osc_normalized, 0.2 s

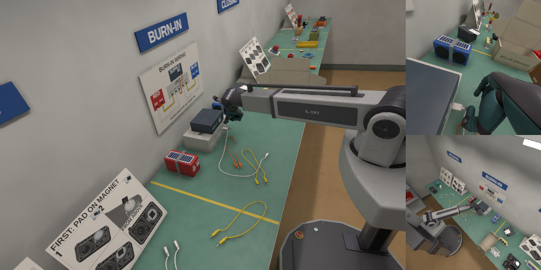R 599 -406 92, 34 4 -94, -41 -89 -18, 8, tips 18 28 104, 18 67 105, 7 36 84, -9 32 79, -18 33 70. Base. Camera 374 633 785, 29 -76 -58, -96 -25 -15

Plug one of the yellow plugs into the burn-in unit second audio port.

[-0.003, -0.002, 0.010, 0.000, 0.000, 0.000, 0.82, 0.000, 0.000, 0.000, 0.000, 0.000, 0.000, 0.000, 0.000, 0.000, 0.000, 0.000, 0.000, 0.000, 0.000, 0.000, 0.000, 0.000, 0.000]
